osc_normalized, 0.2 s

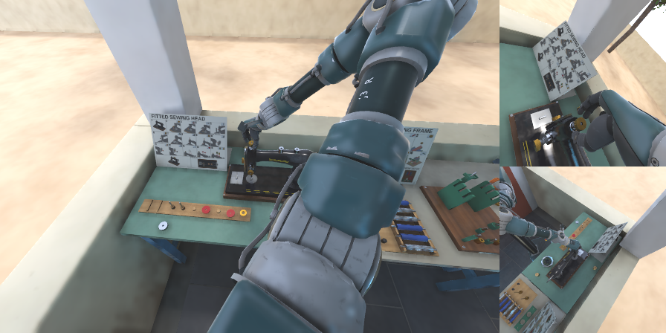R 383 -522 306, -1 0 -100, 91 -41 -1, 32, tips 15 23 124, 24 71 125, 6 71 126, -10 41 65, -22 39 59. Base. Head -57 50. Camera 93 -70 797, 35 -53 -77, -84 -55 0

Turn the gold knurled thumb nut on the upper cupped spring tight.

[0.000, 0.000, 0.001, -0.014, -0.002, 0.660, 0.33, 0.000, 0.000, 0.000, 0.000, 0.000, 0.000, 0.000, 0.000, 0.000, 0.000, -0.007, 0.005, 0.000, 0.000, 0.000, 0.000, 0.000, 0.000, 0.000, 0.000]
